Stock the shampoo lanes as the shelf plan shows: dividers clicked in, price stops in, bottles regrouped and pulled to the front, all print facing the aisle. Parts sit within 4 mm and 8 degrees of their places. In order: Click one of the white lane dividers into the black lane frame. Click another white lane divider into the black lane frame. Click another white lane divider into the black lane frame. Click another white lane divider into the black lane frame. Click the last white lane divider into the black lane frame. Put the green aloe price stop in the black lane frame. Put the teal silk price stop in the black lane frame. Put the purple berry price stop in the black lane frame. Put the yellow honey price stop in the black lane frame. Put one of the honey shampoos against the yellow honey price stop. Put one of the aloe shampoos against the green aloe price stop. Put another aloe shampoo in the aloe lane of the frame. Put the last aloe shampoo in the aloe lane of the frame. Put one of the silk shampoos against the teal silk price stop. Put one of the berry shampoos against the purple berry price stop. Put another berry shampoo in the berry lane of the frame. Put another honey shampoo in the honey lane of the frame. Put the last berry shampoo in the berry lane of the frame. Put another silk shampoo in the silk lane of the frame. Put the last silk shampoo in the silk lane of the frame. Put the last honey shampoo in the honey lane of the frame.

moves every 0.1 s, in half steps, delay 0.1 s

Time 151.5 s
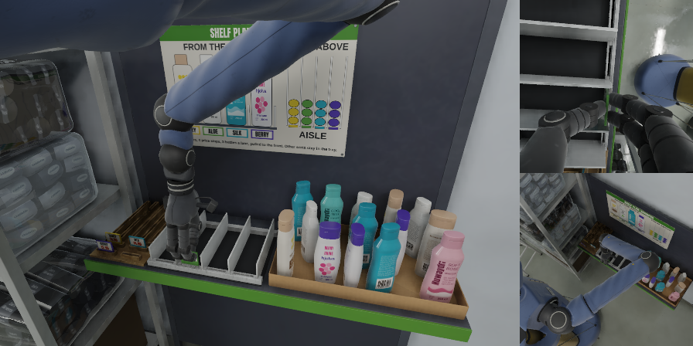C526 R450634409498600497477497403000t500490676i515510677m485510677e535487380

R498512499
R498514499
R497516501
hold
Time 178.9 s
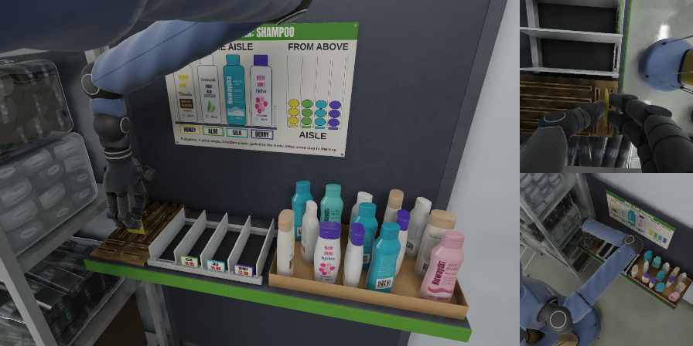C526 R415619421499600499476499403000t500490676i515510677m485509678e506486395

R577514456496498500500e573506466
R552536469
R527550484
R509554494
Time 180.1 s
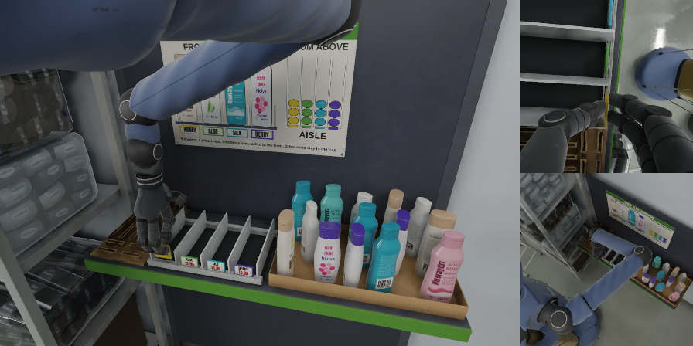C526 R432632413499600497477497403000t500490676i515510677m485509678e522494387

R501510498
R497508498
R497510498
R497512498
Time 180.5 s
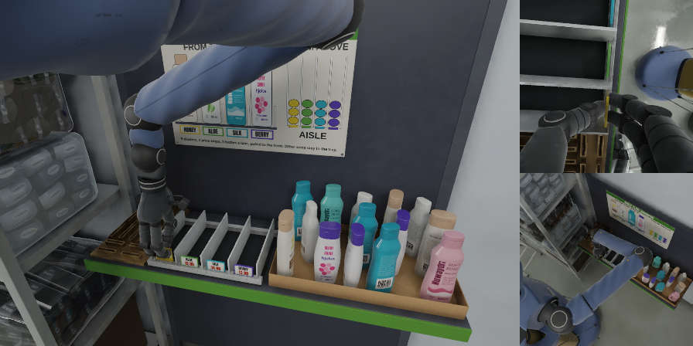C526 R432635413498600497477497403000t500490676i515510677m485509678e523496387

R498512499
R498514499
R498514499
R498508499
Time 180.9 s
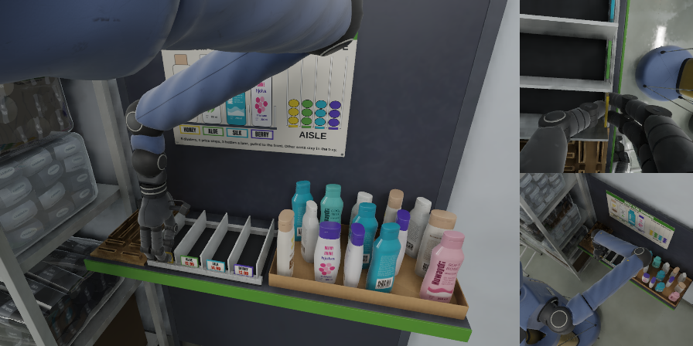C526 R432639413498600497477496403000t500490676i515510677m485509678e523498387

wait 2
Rt500520490i500483493m500482492
Rt500507497i500494498m500494498
R498498499t500499500i500501500m500501500
Rt500498500i500502500m500502500
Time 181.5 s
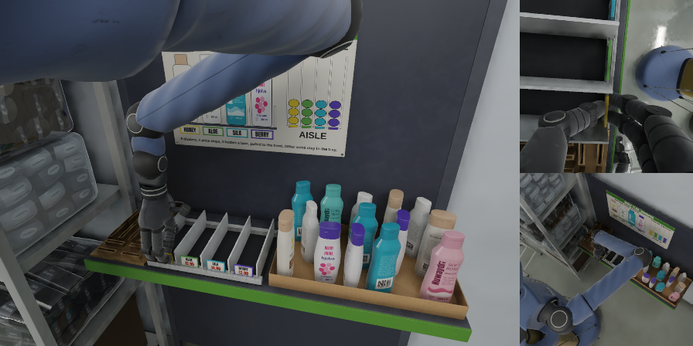C526 R432639413498600497477497403000t500489676i515510678m485510678e523499387

Rt500497500i500503500m500503500
Rt500496500i500504500m500504500
Rt500487500i500512500m500513500
Rt500480500i500519500m500520500
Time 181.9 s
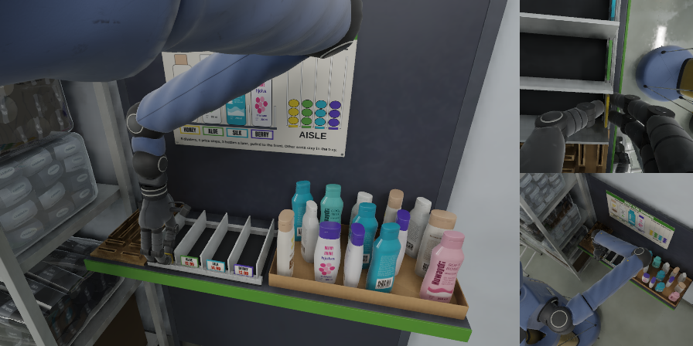C526 R432639413498600497477497403007t500484676i515514678m485514678e523499387

Rt500475500i500524500m500525500
Rt500483500i500518500
Ri500511500
hold
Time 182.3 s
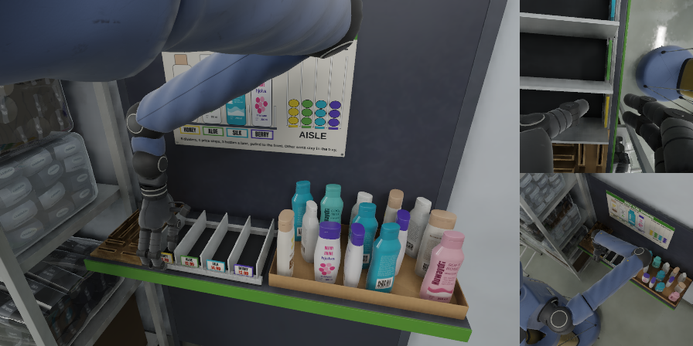C526 R432639413498600497477497403056t500460676i515538678m485539679e523499387

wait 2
R498496499
R498494499
R497490498
R497474498
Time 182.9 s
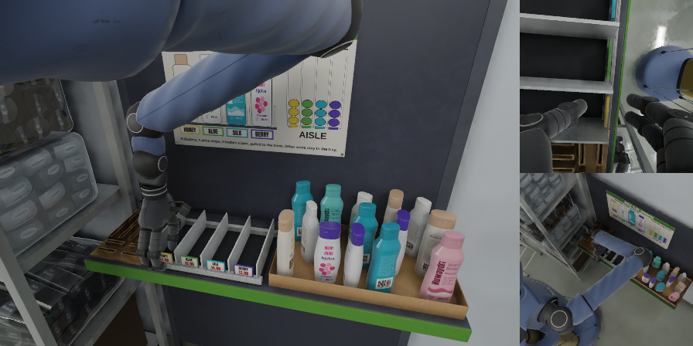C526 R432639413498600497477497403060t500458676i515540678m485541678e523499387

R498452499
R498422499e512450496
R499400497e516432493
R508386498e523426486
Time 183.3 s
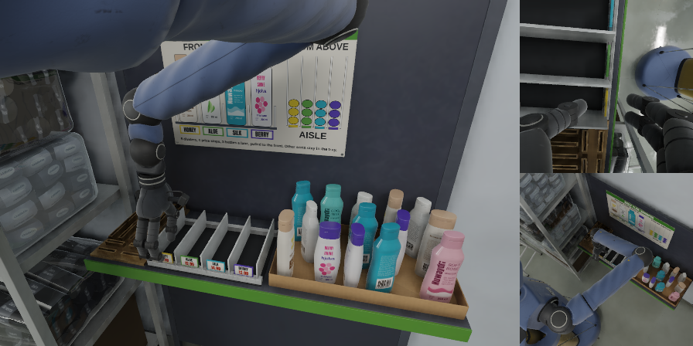C526 R432629413498600497477497403060t500458676i515540678m485541678e524492386

R519386496e533424478
R542392493498502499500e545426467
R562406492498504499500e559436455
R586430488498504499500e572454442
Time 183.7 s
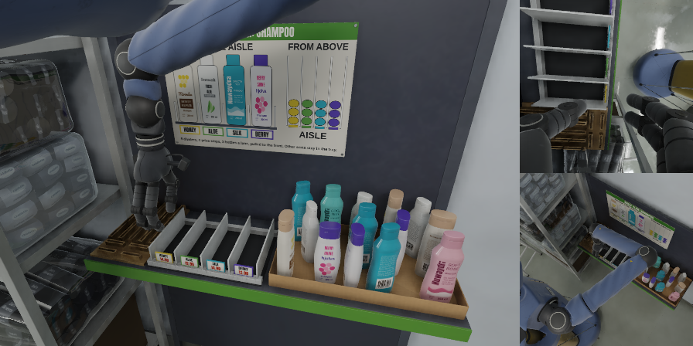C526 R437605413498600498476498403060t500458676i515540678m485541678e532475381

R601450486501506498500e581466431
R609472484501506498500e582482426
R613486486499506497500e580494425
R615494487e581500421
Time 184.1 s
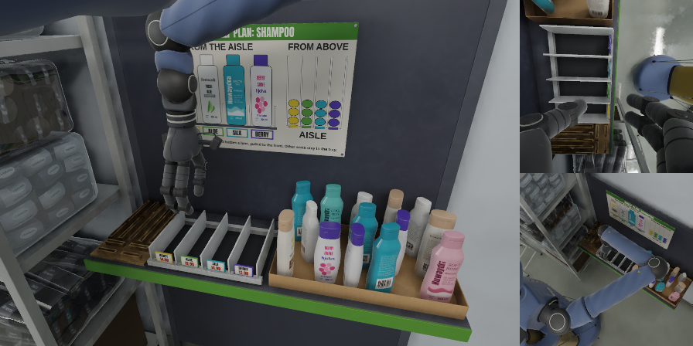C526 R459594410498600499472499404060t500458676i515540678m485541678e549467367

R613496486501504498500e576500418
R611498485501506498500e572502415
R612498483501506498500e565506416
R611498485501506498500e559508417
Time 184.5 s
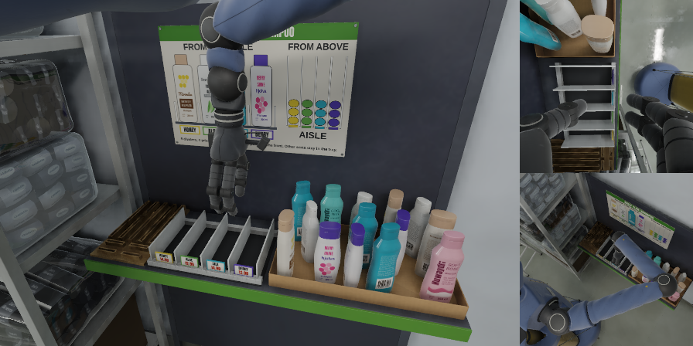C526 R485594407498600499469499405060t500458676i515540678m485541678e565466349

R606500486500506496500e549504427
R585502489e536504442
R557502491501502498500
R528500496501502498500
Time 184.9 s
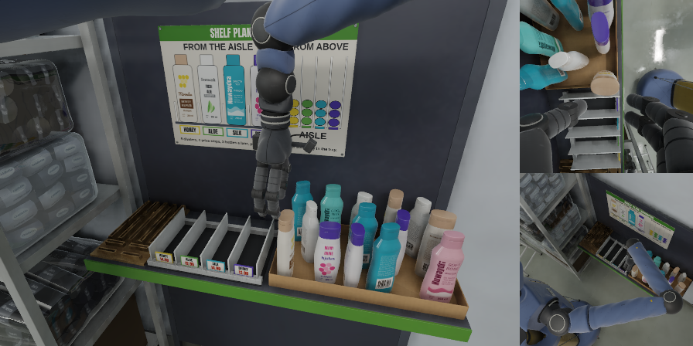C526 R508594404500600500465500406060t500458676i515540678m485541678e576467333

hold
hold
hold
R500520496
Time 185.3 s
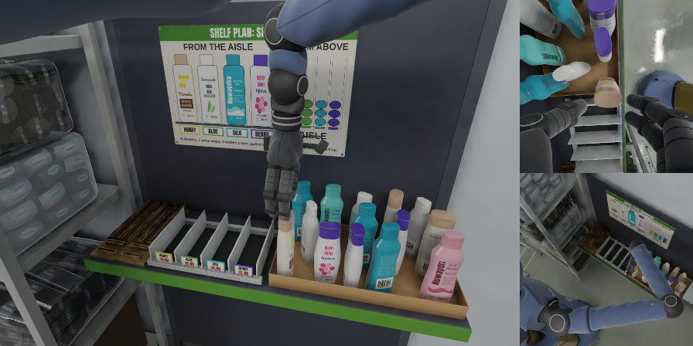C526 R512594404500600500464500407060t500458676i515540678m485541678e578468330

R504542493
R503546495
R501532498500500500500
R498516499
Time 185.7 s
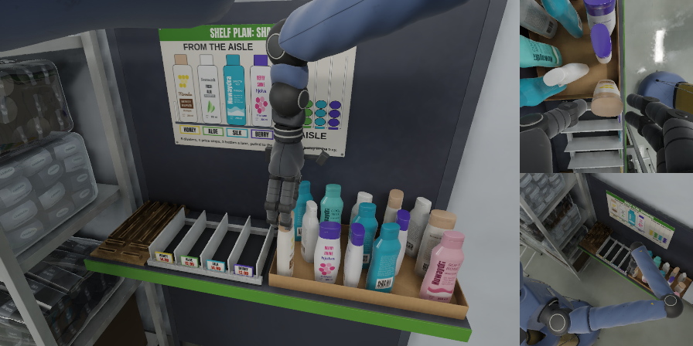C526 R513602403500600500464500407060t500458676i515540678m485541678e578472330

R496502500
hold
hold
hold
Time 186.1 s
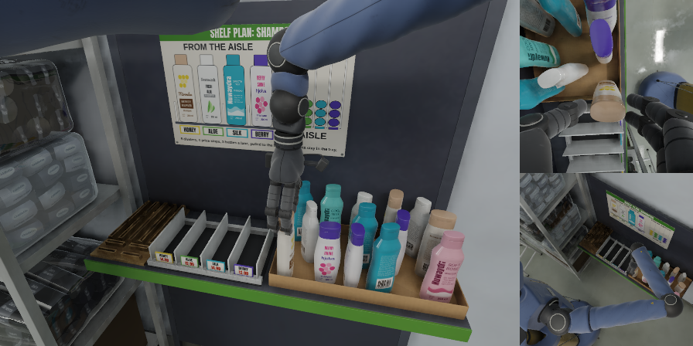C526 R513604404500600500464500407060t500458676i515540678m485541678e578473331

hold
Rt500505500i500495500m500494500
hold
Ri500495500
Rt500505500i500495500m500494500
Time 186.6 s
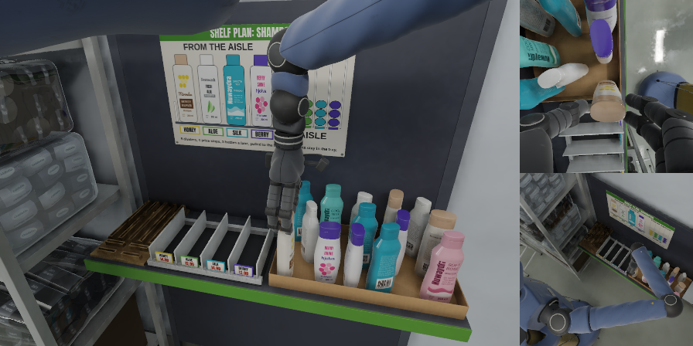C526 R513604404500600500464500407053t500462676i515537678m485537679e578473331

Ri500495500m500494500
Rt500505500i500495500m500494500
Rt500499500i500495500m500499499
Rt500510497i500492498m500491497
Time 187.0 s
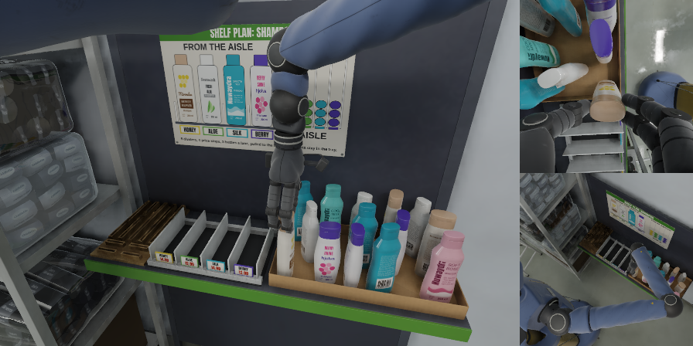C526 R513604403500600500464500407045t500464677i515532678m485532678e578473331

Rt500522493i500484495m500483495
Rt500532488i500478492m500477492
Rt500530489m500477493
Rt500530489i500478493m500476493
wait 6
R497494498
hold
hold
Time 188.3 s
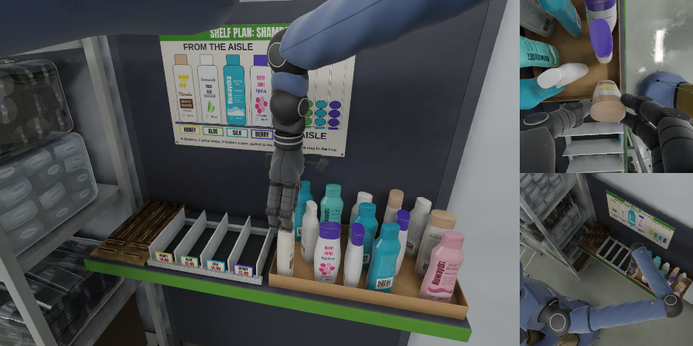C526 R513604403500600500464500407041t500468676i515530678m485530678e578473331

hold
R497468498e502484494
R491440499500504500500e501470491
R471412505500514500500e492456502
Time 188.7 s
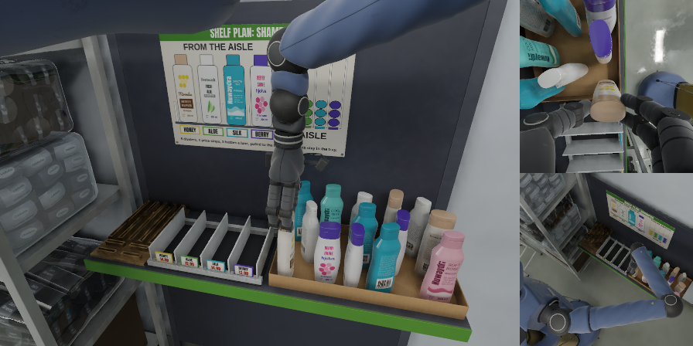C526 R513602403500600500464500407041t500468676i515530678m485530678e578472331

R447404509498526499500
R417420519499542497500
R392452524498554499500e446464575
R380478526500560500500e431460587
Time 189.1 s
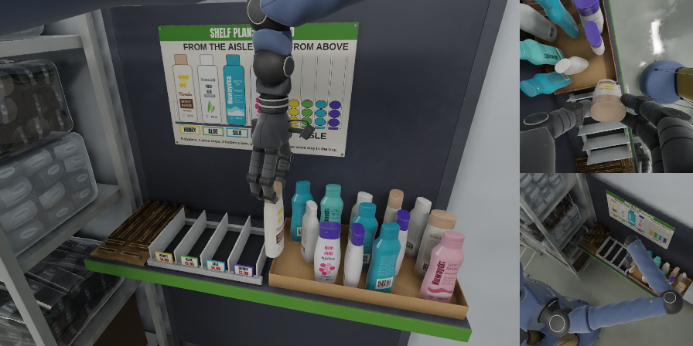C526 R502584406500600501447501415041t500468676i515530678m485530678e574463335

R381490527500562500500e433478583
R381496524500562500500e430502586
R378496525500564500500e428512585
R375494525502564501500e426516581
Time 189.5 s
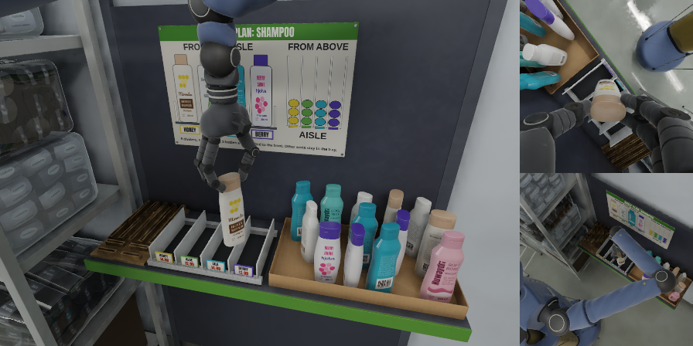C526 R476582412501600500414501448041t500468676i515531678m485531678e558457355

R375496525502564501500e420518578
R377498527502564501500e414506573
R380498526502562501500e406482566
R400498520500550500500e419488553
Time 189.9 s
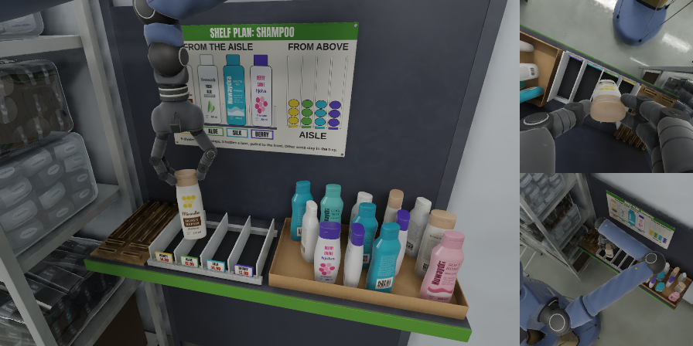C526 R450582418501600500400501495041t500468676i515531678m485531678e539459373

R428500514500538500500e446506537
R464502505502520501500e478512517
R490498501502506501500
hold
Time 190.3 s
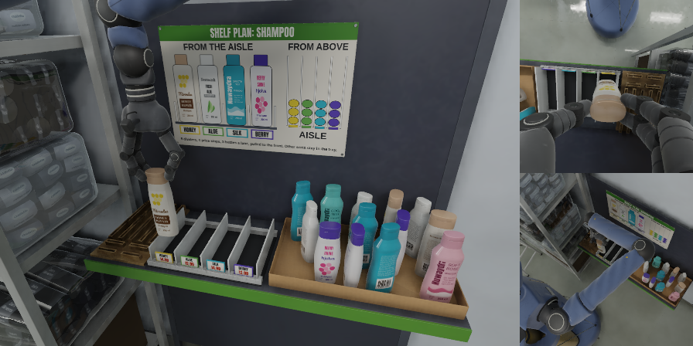C526 R433583422501600500403501524041t500468676i515531678m485531678e525457382

hold
hold
hold
R494496498
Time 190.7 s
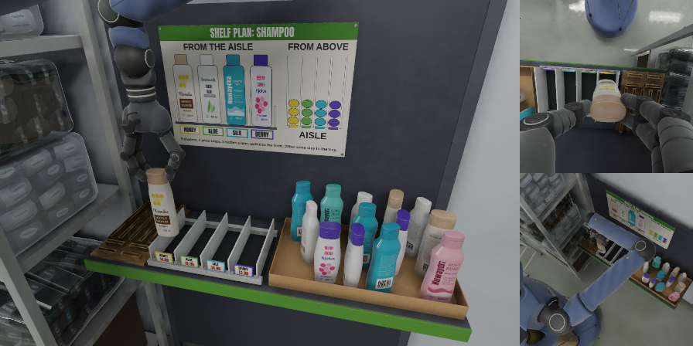C526 R434583422500600500403500524041t500468676i515531678m485531678e525457382

R494498498
R497498498
hold
hold
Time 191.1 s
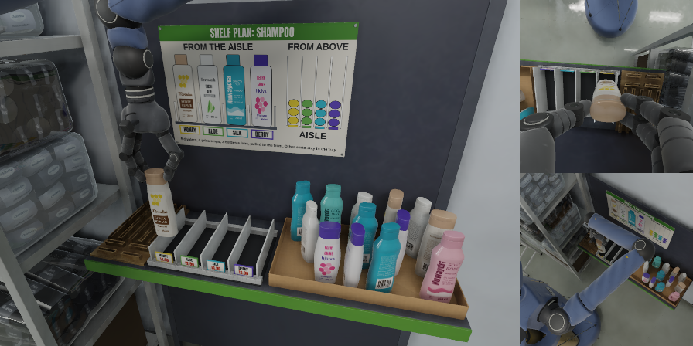C526 R433584422500600500403500524041t500468676i515531678m485531678e525458382

hold
R499512497501502503500
R500530496502504504500
R501546491503504502500
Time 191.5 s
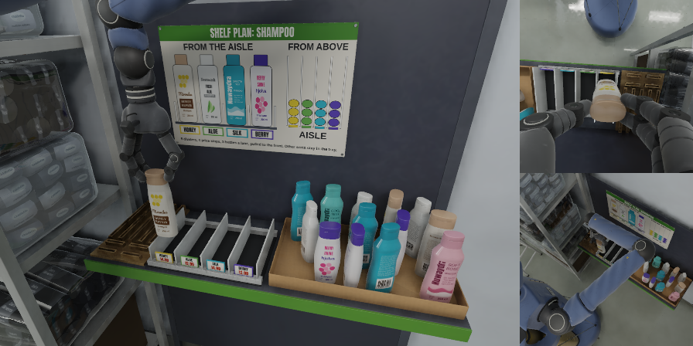C526 R433585422500600500403500524041t500468676i515531678m485531678e526459382

R499552490e507538504
R496552488e497536508
R493546489e501534506
R495536490e502530504
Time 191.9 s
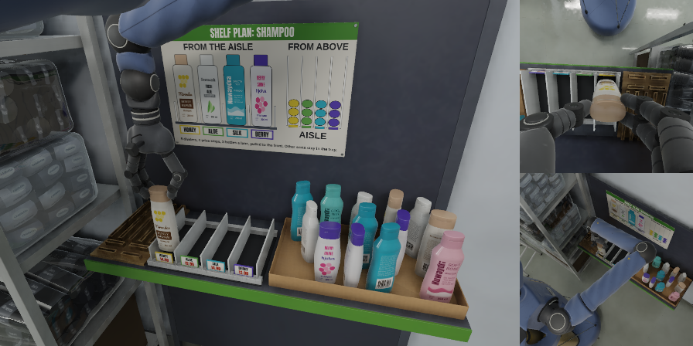C526 R434596421499600501403498526041t500468676i515531678m485531678e526467383

R497524493e501522503
R498516496e504518500
R497514498e502516501
R496506500e499508502
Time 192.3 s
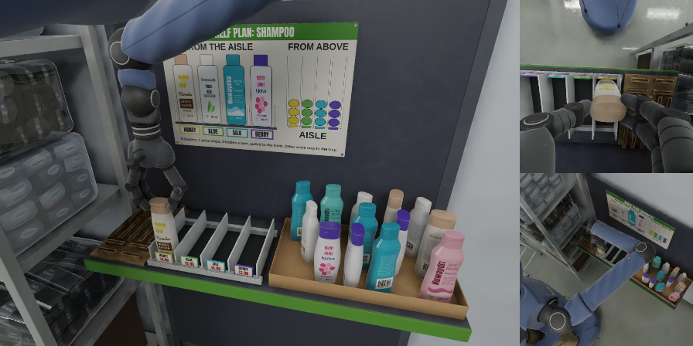C526 R433604419499600501403498526041t500468676i515531678m485531678e526472384

hold
R497500498
hold
Rt500522493i500483495m500482495
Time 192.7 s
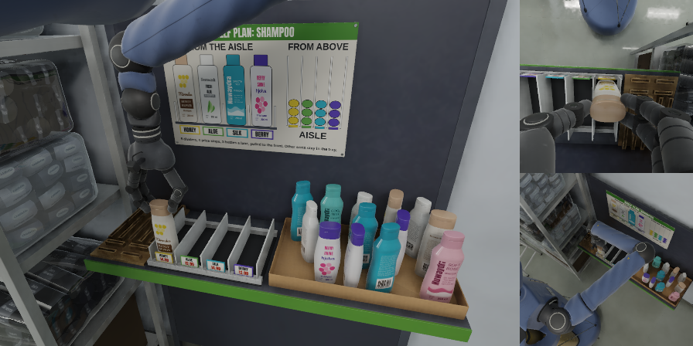C526 R433604419499600502403498526041t500468676i515531678m485531678e525472385

Rt500508498i500494499m500494499
Rt500499500i500501500m500501500
Rt500498500i500502500m500502500
Rt500497500i500503500m500503500
Rt500497500i500504500m500504500
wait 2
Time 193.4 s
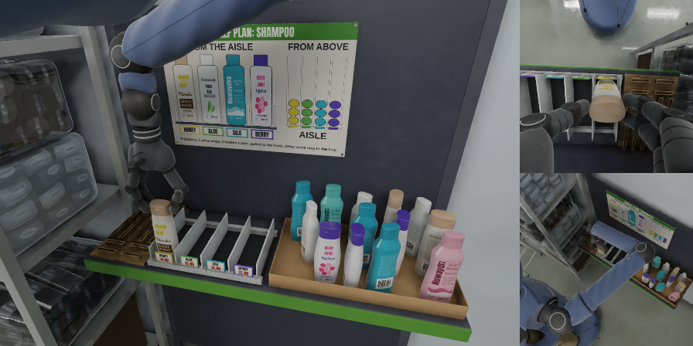C526 R433605419499600502403498526049t500463676i515535678m485535678e526472385

Ri500502500m500502500
R498496499i500501500
hold
R497494498
R497490498t500499501
R498472499
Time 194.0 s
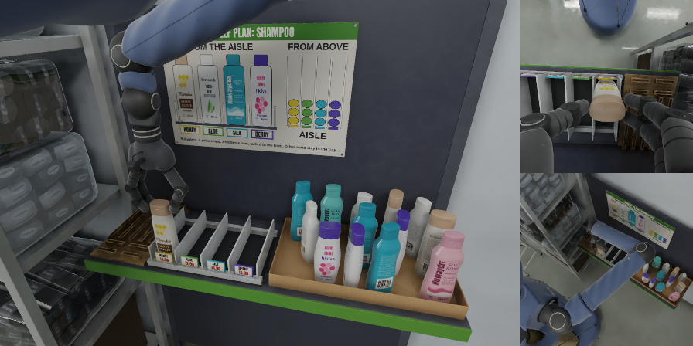C526 R433604419499600502403498526052t500462676i515537678m485537678e526472385

R506454499500504500500
R531448500500514500500
R563456502499528502500e557478458
R592470508501540503500e578488443
